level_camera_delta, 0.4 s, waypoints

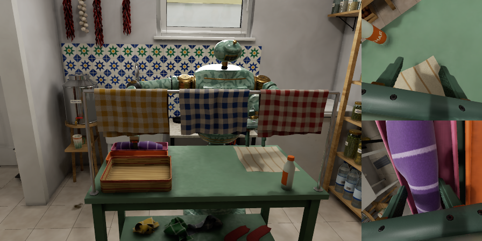R -240 559 1311, -3 92 40, 4 40 -92, 59. L 363 463 1112, -9 86 -50, -74 28 61, 70. Base. Camera 596, 0 30 95, 100 -2 0

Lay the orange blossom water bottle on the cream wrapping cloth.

R501459482500500500503 L500500500 B500500500
